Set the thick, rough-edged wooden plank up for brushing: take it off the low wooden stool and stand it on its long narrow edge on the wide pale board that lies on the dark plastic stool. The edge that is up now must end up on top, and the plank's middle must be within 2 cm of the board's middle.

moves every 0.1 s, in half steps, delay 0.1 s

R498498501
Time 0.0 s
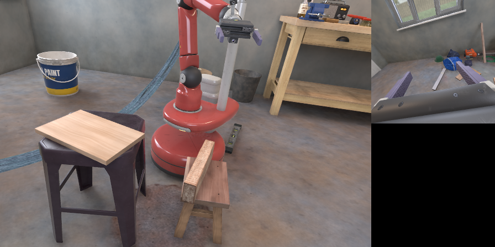C528 R546524437504523403400501496110e502501571

R498504501
R496512501503502501500
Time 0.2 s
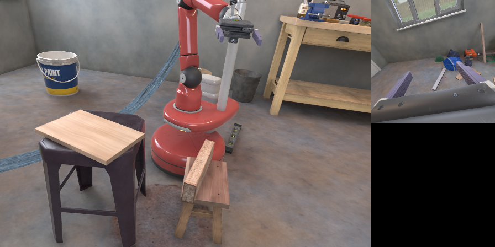C528 R546524437504523403400501496110e502501571

R490536503505506503500
R482566504508510504500
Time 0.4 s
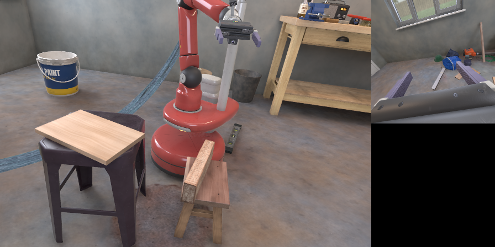C528 R545526437503524403400501497110e502501571

R478588505510514505500
R478600505513514506500
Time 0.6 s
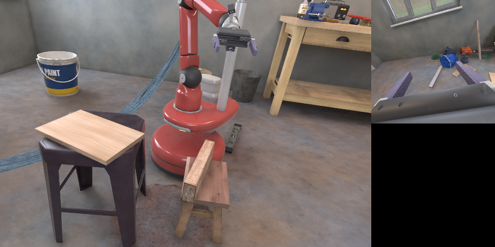C528 R543535438498527404400499502110e504500570

R480608504515514508500
R480608504515514508500
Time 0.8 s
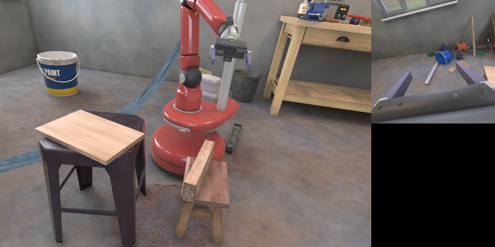C528 R542543438494530405400497506110e506500567

R480608504515512508500
R482606504514510506500
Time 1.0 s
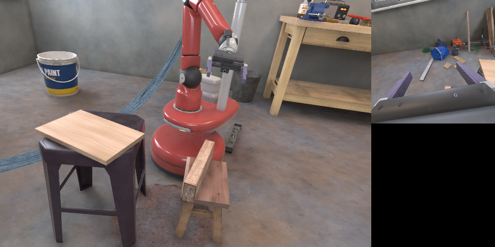C528 R539558438487537408401493512110e509499563

R485606505516510503500
R487608504516508503500
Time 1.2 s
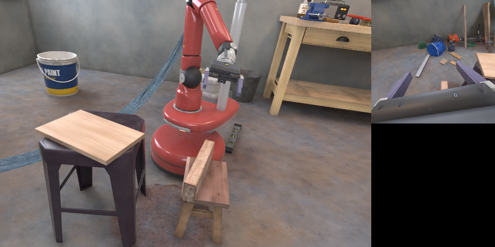C528 R538567439483540410401490514110e513498558

R487608504516508503500
R487608504517508501500
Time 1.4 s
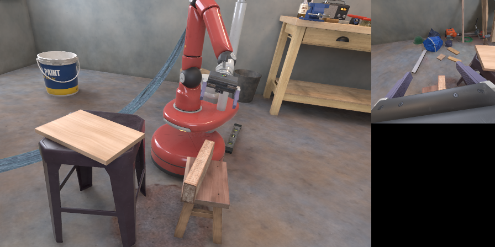C528 R536582439479546414402488517110e517498551

R487606506516508497500
R489606506517508495500
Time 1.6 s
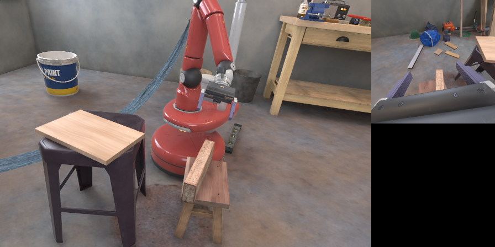C528 R535593439477551417403487519110e521498543

R489608506517508493500e550522419
R489608506515508489500
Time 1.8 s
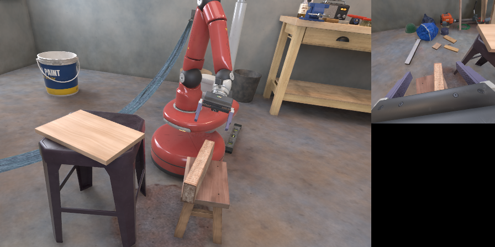C528 R534602440476556420403487521110e526500534

R493606504515510487500
R493600504515512482500
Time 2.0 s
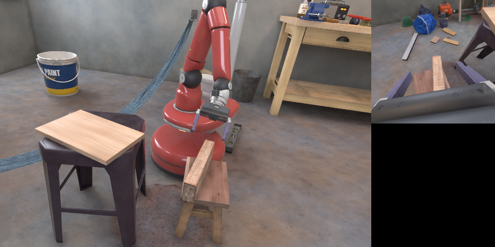C528 R533617440475562426403490524110e531503525

R496586506513512483500
R496566506510510486500
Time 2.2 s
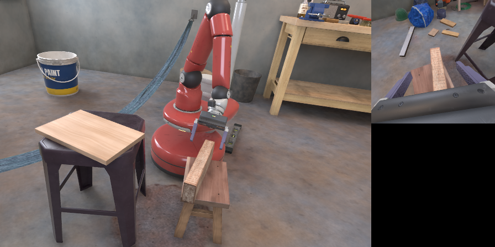C528 R532628441476568430404495528110e534507516

R497544503505506490500
R499522503502504493500
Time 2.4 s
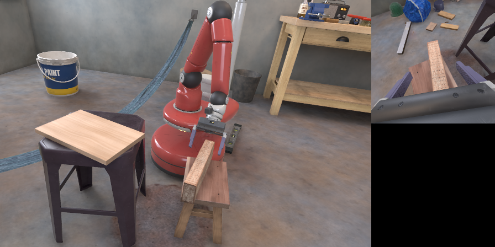C528 R532635441477571434405498531110e536510509

R501508502
hold
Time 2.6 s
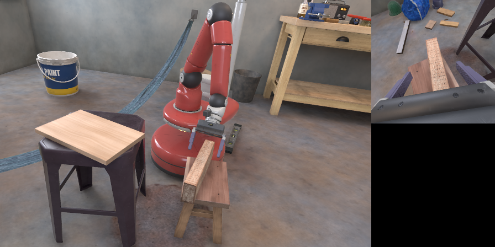C528 R532636441478572434405500532110e536511507

hold
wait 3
R499496503
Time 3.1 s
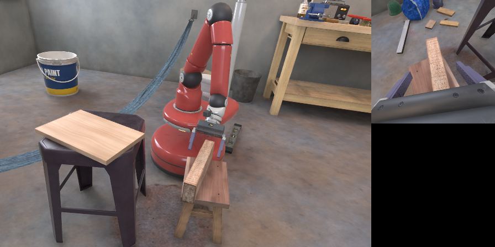C528 R532637441478572434405500532110e536512506

hold
hold
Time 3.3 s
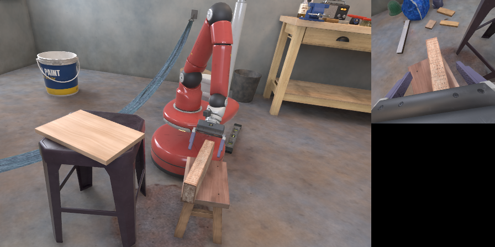C528 R532636441478572434405500532110e536511507

R498500501500500500473
R498506501
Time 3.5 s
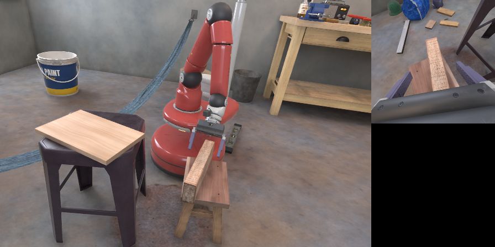C528 R532636441478572434405500532110e536511507

R496516501
R492534502502500499500
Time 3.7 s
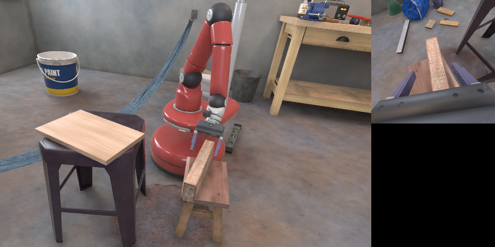C528 R531637441478572434405500532084e536512506

R489550504504500499500
R493558504504500499500
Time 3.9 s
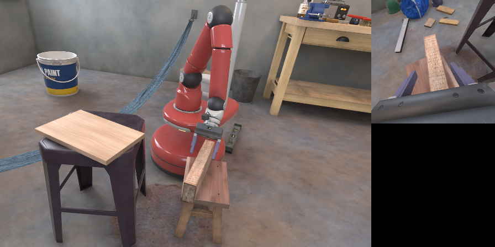C528 R531640441478572435405500532083e536514503

R497556503504500499500
R499546503e512538458
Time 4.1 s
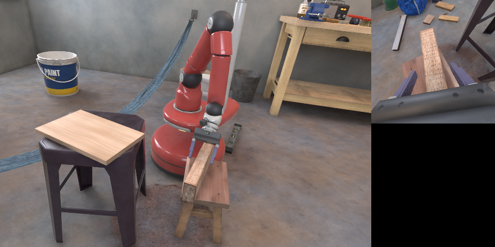C528 R530649442478574436405500532083e536518496

R498532501e513530469
R501518502
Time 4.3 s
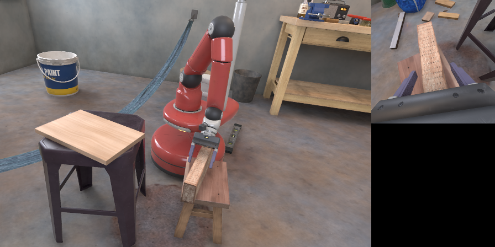C528 R529652442478574437405500532083e537522492

R498508501
hold
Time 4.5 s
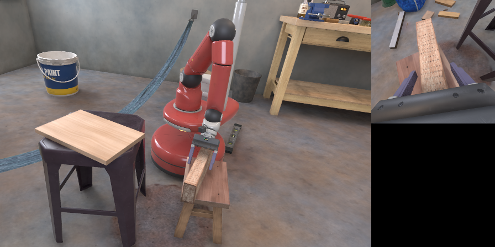C528 R530655442478574437405500532083e538524489

hold
R501498502
hold
R501498502500500500460
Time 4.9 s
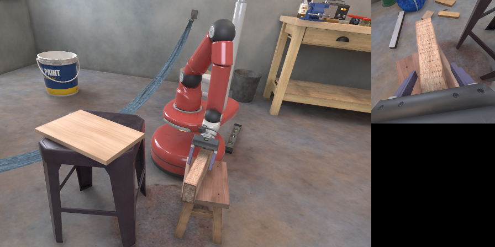C528 R529655442478574437405500532083e538525489

R500498500500500500460
R500498500500500500460
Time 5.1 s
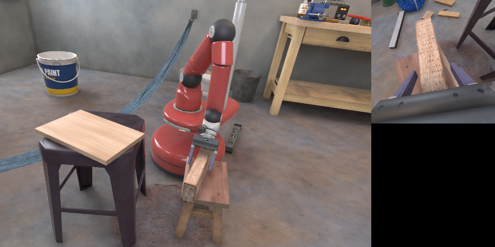C528 R529655442478574437405500532076e538525489

R500498500500500500460
R499498503500500500460
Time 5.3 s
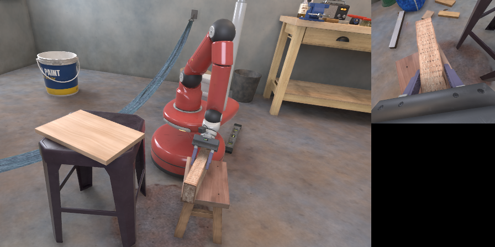C528 R529655442478574437405500532049e538525489

R501498502500500500490
R501498502500500500490
R500498500500500500490
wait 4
R501492502
R501482502
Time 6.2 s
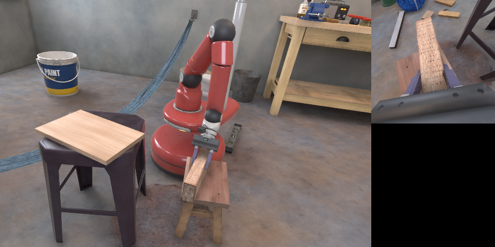C528 R529655442478574437405500532049e538525489

R498456501
R498430501
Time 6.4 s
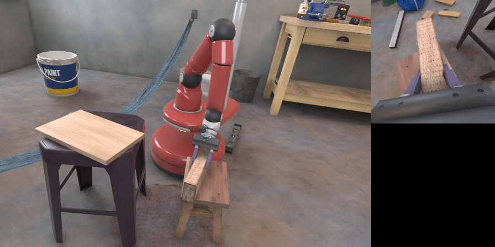C528 R530654442478575437405500532049e538524490

R496402501497502499500
R496386499
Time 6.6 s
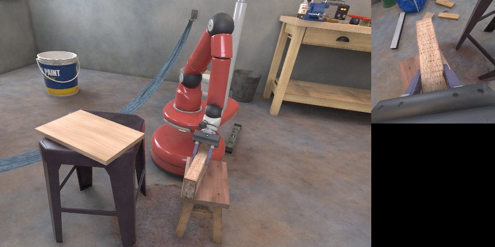C528 R529648442478575437405500532049e536518496

R492382496498502501500
R485384492498504501500
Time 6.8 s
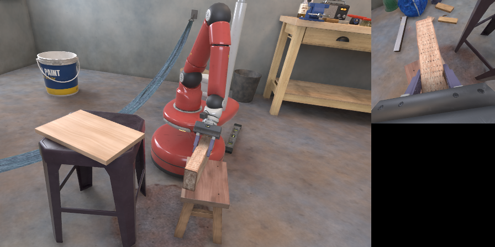C528 R529636442478575437406500533049e533510508

R477384486498508501500
R467388481498510501500
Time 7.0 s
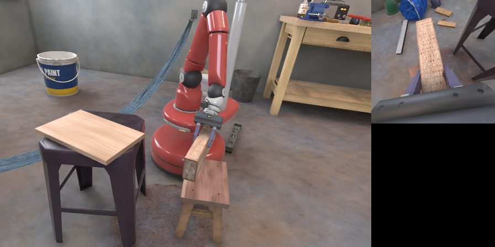C528 R527624441477575438406500534049e530504520

R456396474498512501500
R442402468498514501500
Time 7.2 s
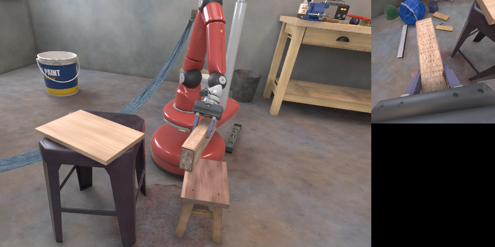C528 R524612439475575439407500537049e526501529

R428414464498518501500
R417426464498520501500
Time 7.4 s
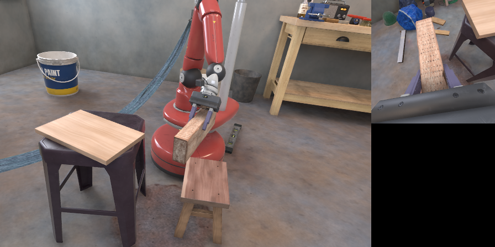C528 R520604437473575439409500541049e522499535

R407440467498520501500
R400448469498522501500
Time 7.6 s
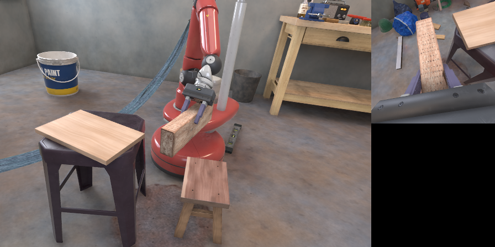C528 R509594431468575442413500549049e520499536

R394458471500524500500
R393466473500522500500
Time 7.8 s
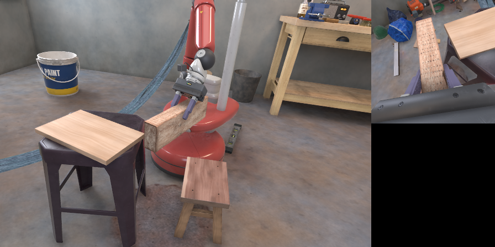C528 R498589428463574445417500556049e519499535

R389472481499522503500
R388478485499522503500
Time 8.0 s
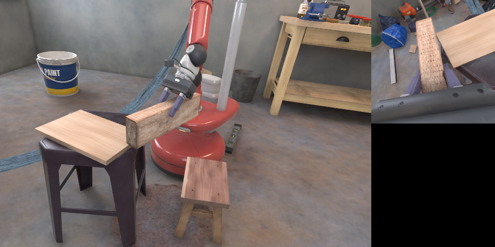C528 R486586425458575448422500563049e518500531

R388482492498522501500
R386486497500522500500e489514457
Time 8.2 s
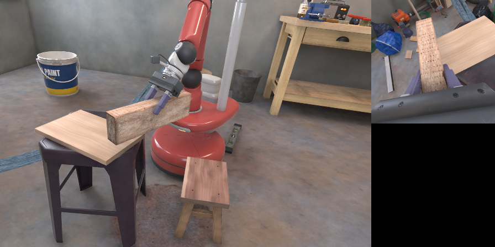C528 R474584423454574452428500569049e517501527

R385492503500522500500
R387496507498522501500
